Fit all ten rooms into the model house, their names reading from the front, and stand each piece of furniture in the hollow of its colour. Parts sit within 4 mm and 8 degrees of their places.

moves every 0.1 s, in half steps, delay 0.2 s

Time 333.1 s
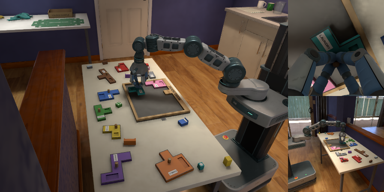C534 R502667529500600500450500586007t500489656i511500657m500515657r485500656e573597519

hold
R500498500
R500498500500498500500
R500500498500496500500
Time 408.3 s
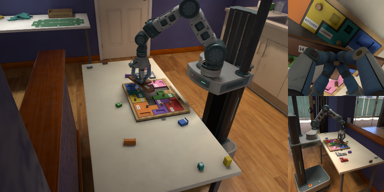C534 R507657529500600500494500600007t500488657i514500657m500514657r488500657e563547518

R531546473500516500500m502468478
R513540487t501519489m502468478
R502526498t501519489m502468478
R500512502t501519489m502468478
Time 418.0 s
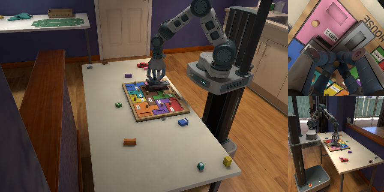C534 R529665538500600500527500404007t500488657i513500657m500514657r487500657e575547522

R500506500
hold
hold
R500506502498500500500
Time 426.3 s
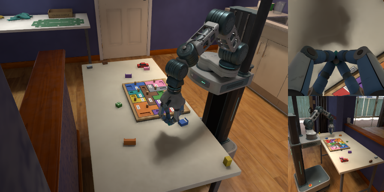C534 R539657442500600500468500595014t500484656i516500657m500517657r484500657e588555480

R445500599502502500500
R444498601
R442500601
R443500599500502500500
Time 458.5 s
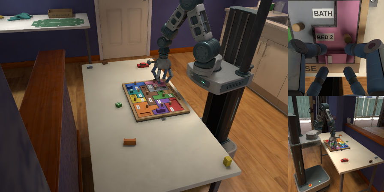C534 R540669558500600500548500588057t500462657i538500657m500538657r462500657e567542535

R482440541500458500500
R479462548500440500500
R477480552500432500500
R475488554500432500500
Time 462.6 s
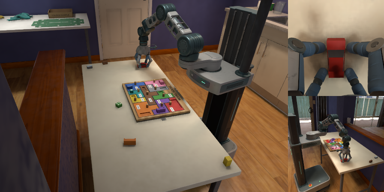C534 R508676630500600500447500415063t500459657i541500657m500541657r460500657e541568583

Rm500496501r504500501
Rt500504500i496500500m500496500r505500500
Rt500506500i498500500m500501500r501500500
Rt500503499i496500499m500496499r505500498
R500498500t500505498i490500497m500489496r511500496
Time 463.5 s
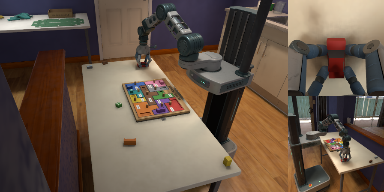C534 R508673630500600500447500415049t500467657i534500657m500535657r467500657e542566582

R518428454500504500500m500484494
R529446426500510500500
R535468407498520498500
R538484399498530498500
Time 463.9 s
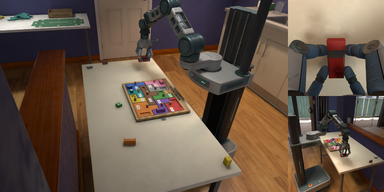C534 R512659621499600501444500417049t500467657i534500657m500535657r467500657e548555571

R538494399500536500500
R538498397500538500500
R538500397498538498500
R538500399498538498500e541482431
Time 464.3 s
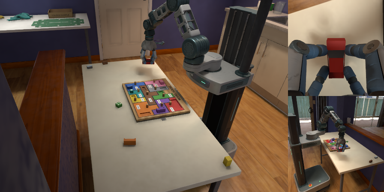C534 R520657599499600501426500433049t500467657i534500657m500535657r467500657e556547555

R538500399498540500500
R540498397498540500500
R537500401500538498500
R535500401500538498500
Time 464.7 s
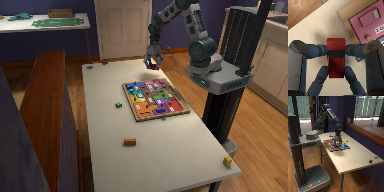C534 R527657580499600500411500454049t500467657i534500657m500535657r467500657e563543544

R538500397498538500500
R538500397498538500500
R538500399498538500500
R538498399498538500500e557492447
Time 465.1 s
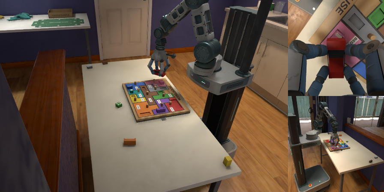C534 R535657559500600500402500480049t500467657i534500657m500535657r467500657e572539530

R538498399498538500500i485501495r516501494e565500452
R538500399500540498500i485501494r516501494e564502458
R538500399500540500500i485501494r516501494e560500463
R538500399498538500500i485501495r515501494e555500469
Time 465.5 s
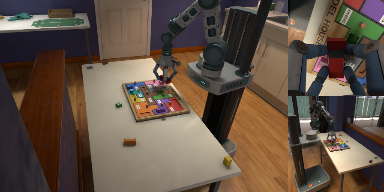C534 R543657537500600500400500509049t500467657i534500657m500535657r467500657e585537519

R538502399498538500500i485501495r516501494e551500473
R538504399500538500500i485501495r516501494e543502474
R535514403500530500500i485501495r515501494e530504475
R532526411498520500500i485501495r515501494e512512477
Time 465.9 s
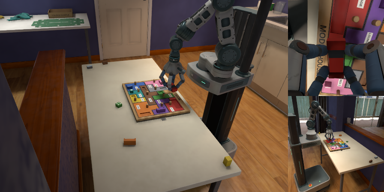C534 R553658513500600501408500539049t500467657i534500657m500535657r467500657e599537511

R522542436498510500500i485502495r515502494
R513552465i485502494r515502494
R505548486i485502494r515502494
R500534498i485502495r515502495
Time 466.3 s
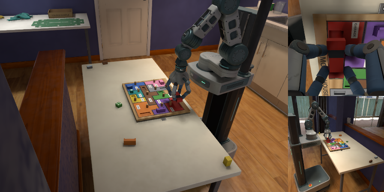C534 R558666499500600501412500548049t500467657i534500657m500535657r467500657e597540506

R500516502i485502495r515502494
Ri485502495r515502494
R500500500i485502495r515502494
Ri485502495r515502495
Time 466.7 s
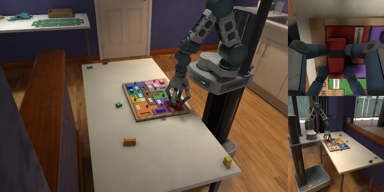C534 R558671499500600500412500548049t500467657i534500657m500535657r467500657e593542505

Ri485502495r515502495
R500502500500502500500i485502495r515502495
R498506500i485502494r515502494
R498508500500502500500i485502495r515502494
R500508500i485502495r515502494
R500508500i485502495r515502495
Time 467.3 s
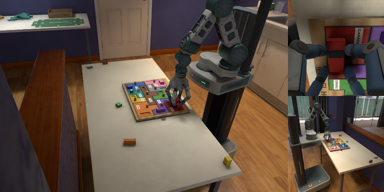C534 R558671499500600500413500549049t500467657i534500657m500535657r467500657e592543505

R500508500i485502495r515502495
Ri485502495r515502495
Ri485502494r515502494
Ri485502494r515502494
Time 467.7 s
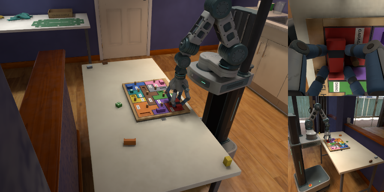C534 R558673499500600500413500549049t500467657i534500657m500534657r467500657e590543505

Ri485502494r515502494
Rt500506498i489502496m500488496r512502496
Rt500502499i496501499m500496499r504501499
R500500500t500499500i501500500m500501500r499500500
Rt500497500i503500500m500503500r497500500
R500498500t500495500i505500500m500505500r495500500
R500496502t500486500i514500500m500514500r484500500
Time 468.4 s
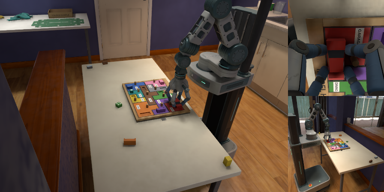C534 R558673499500600500413500549053t500465657i536500657m500536657r465500657e591543505

R500492502t500487500i513500500m500513500r484500500
R500480500t500492500i508500500m500508500r490500500
R498462498t500506500i496500500m500495500r505500500
R489438487500498500500t500501500i498500500m500498500r502500500
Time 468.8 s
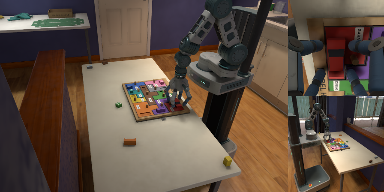C534 R558671499500600500413500549079t500451657i549500657m500549657r450500657e592542505

R476424474500492500500t500504500i492500499m500492499r508500499
R456434450500478500500t500504500i495500500m500495500r505500500
R438454430500464498500t500504500
R428476415500454498500t500504500i496500500m500496500r504500500
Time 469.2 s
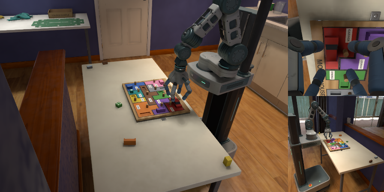C534 R553657493499600500409499542067t500456657i542500657m500542657r457500657e600538505

R424492413500452500500t500504500i496500500m500496500r504500500
R424498413500452500500t500501500i498500500m500498500r502500500e440534456
R424500413498454500500t500504499i493500498m500492498r508500498
R426500411498452502500t500501500i498500500m500498500r502500500
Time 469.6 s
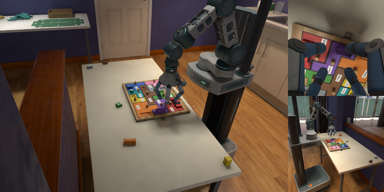C534 R540654477500600501401500514058t500461657i539500657m500539657r461500657e592541499

R424500413498452502500t500505499i493500498m500493498r507500498
R424500413498452502500t500500501i500500501m500500501r501500500
R424502415498454500500i503500501m500503501r497500501
R426500415498454500500
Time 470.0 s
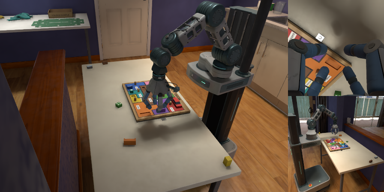C534 R524653458500600500402500479050t500464656i534500656m500533656r466500656e579549489

R424500415498454502500
R424506413498452502500
R426514415500454502500e432582455
R433532423498462502500
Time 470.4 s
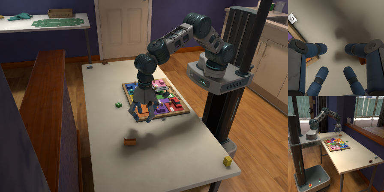C534 R506654438501600500418501443055t500463657i537500657m500537657r463500657e560563477

R446546435498470502500
R464550460498482502500
R482542482
R494522495
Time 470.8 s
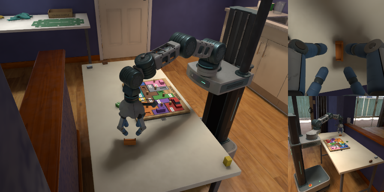C534 R495661425501600501432501426055t500463658i537500657m500537657r463500657e549578471

hold
R500502500
hold
hold
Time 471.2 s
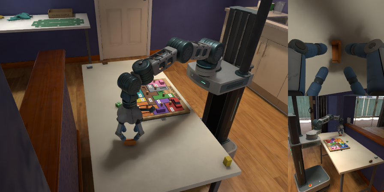C534 R494666424500600500433500426055t500463658i537500657m500537657r463500657e547583470

R498510500
R498522500
R498536500
R498544500t500505500i496500500m500495500r505500500
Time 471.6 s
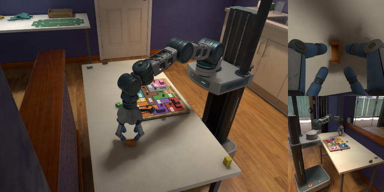C534 R494668424500600500433500426055t500463658i537500657m500537657r463500657e546585470

R498538500
R500528502t500505500i496500500m500495500r505500500
R500514502t500505500i496500500m500495500r505500500
R500506500t500505500i496500500m500495500r505500500
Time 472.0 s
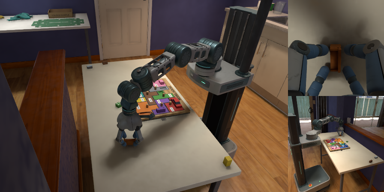C534 R494675423500600500433500426047t500467658i534500657m500533657r467500657e545588470

Rt500505500i496500500m500495500r505500500
R500500500t500505500i496500500m500495500r505500500
Rt500505500i496500500m500495500r505500500
Rt500501500i501500500m500499500r501500500
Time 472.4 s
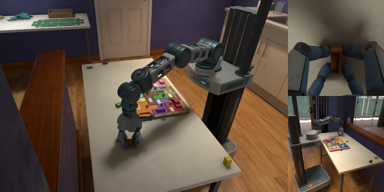C534 R494676424500600500433500426035t500473658i530500657m500528658r472500658e545589470

Rt500504498i495500498m500494497r506500497
Rt500507496i488500495m500488494r512500494
R500498500t500510496i484500494m500484493r516500493
R500482500r514500494
R500462502
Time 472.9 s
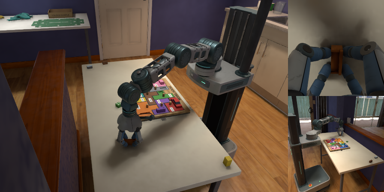C534 R494676424500600500433500426031t500476657i528500657m500526657r475500657e545589470

R505436511t500508496
R510418525i487500494e523438512
R521426556500494498500
R532450585500488498500
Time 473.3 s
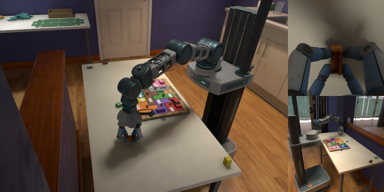C534 R494667425500600500433499426030t500476657i527500657m500525657r475500657e548580471

R537472602502484500500
R540488606502482500500
R542498608502480500500
R540502610502480498500
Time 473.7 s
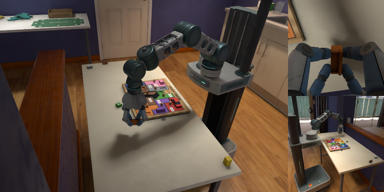C534 R500657440500600499438499421030t500476656i527500656m500525657r475500657e555566478

R540512608502482498500
R537524600502484498500e526474541
R527542573502490500500e510498523
R516554542
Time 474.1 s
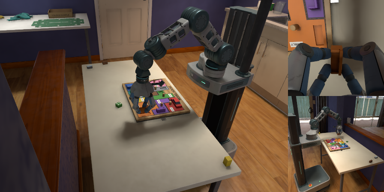C534 R509659466500600499451499413030t500476656i527500656m500525657r475500657e565553491

R506552517
R501538506500500498500
R500520502
hold
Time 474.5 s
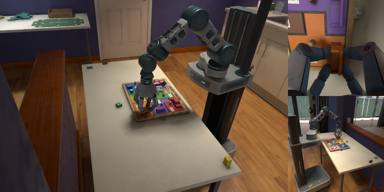C534 R512668474500600500454500411030t500476656i527500656m500525657r475500657e563555492

hold
hold
R500500498500498502500
R498502498
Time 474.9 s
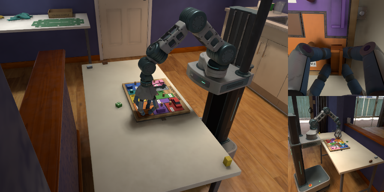C534 R512671474500600500454500411030t500476656i527500656m500525657r475500657e562556492

R500506498
R500508500
R500510500
R500508500
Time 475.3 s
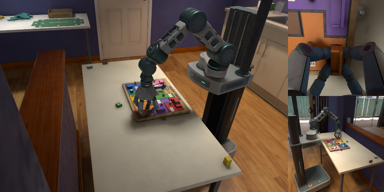C534 R512672473499600500455499411030t500476656i527500656m500525657r475500657e562557492

hold
hold
R500500500
hold
Rt500506498i490501496m500489495r510501496
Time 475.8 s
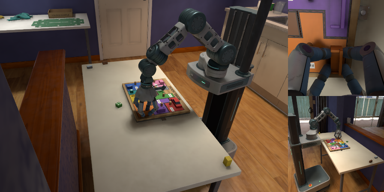C534 R512673473500600500455499411030t500476656i527500656m500525657r475500657e561557492

Rt500502500i497500499m500496499r504500499
R500498500t500499500i501500500m500501500r499500500
Rt500497500i503500500m500503500r497500500
R500496500t500495500i505500500m500505500r495500500
R500494500t500483500i516500500m500515500r485500500
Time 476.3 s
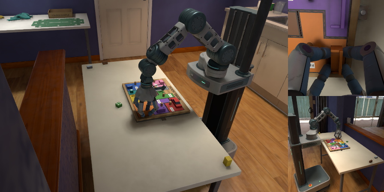C534 R512673473500600500455499411034t500474657i529500657m500527657r473500657e561557492

R500492500t500484500m500514500r485500500
R500482502t500490500i508500500m500510500r490500500
R502464500t500507500i493500500m500492500r508500500
R511440491t500511500i489500500m500488500
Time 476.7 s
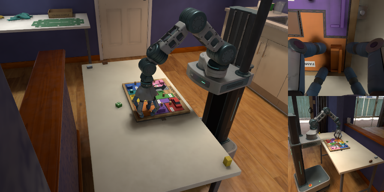C534 R512670473499600500455499411064t500458657i543500657m500541657r459500657e562556492

R524426478500498500500t500511500i489500500m500488500r512500500
R546436458500490500500t500504500i491500500m500495500r505500500
R564454442500486500500t500504500i496500500m500496500r504500500
R577474431500482498500i496500500m500498500
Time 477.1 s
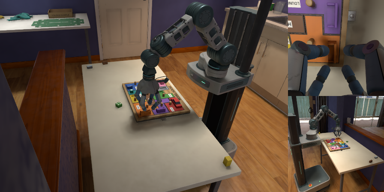C534 R517657469499600499458499409040t500470657i531500657m500529658r470500657e571549492

R581488427500480498500t500503499i497500499m500495498r505500498
R583498425500480498500t500501500i498500500m500499500r501500500e553502471
R581500425500480500500t500503499i497500499m500495498r505500498
R581500425500480500500t500505498i492500497m500491497r509500497
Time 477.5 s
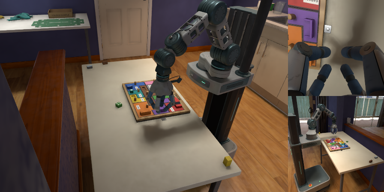C534 R532654456500600499469499405034t500473657i527500657m500526657r474500657e580546489

R581500427500480500500t500499501i502500501m500501501r499500501
R581500427500480500500i503500502m500505502
R583500427500480500500m500506502
R581500427500478500500t500499500r497500501
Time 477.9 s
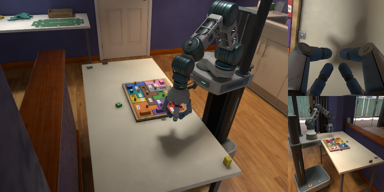C534 R551654438499600500485500401031t500473657i526500657m500524657r476500657e593547481

R581500425500478498500
R581500425500480498500
R581500425500480500500e541520466
R581500427498480500500
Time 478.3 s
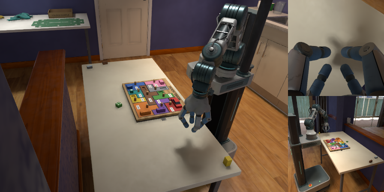C534 R569654422500600500500500400035t500473657i527500658m500527657r473500657e601549474

R583502427498480500500
R579506427500480500500
R579514429500480500500
R570532436498484500500
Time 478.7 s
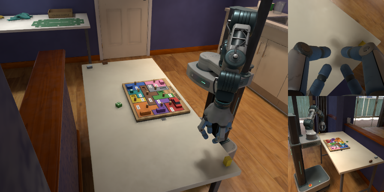C534 R586654407499600501515501401035t500473657i527500658m500527657r473500657e609554466

R557548449498488498500
R533548469
R513540487
R502522498
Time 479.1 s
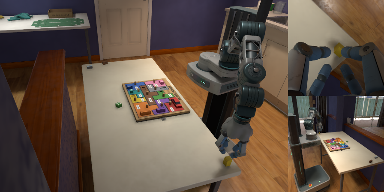C534 R598661397500600501524501403035t500473657i527500658m500527657r473500657e613561459

hold
hold
hold
R498512500500498500500
R498526500500494500500
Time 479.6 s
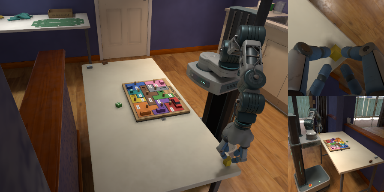C534 R599665396500600500524500403035t500473657i527500658m500527657r473500657e613564457

R498532502
R500530502t500504500i495500500m500495500r505500500
R500518500
R500508500t500504500i494500500m500495500r505500500
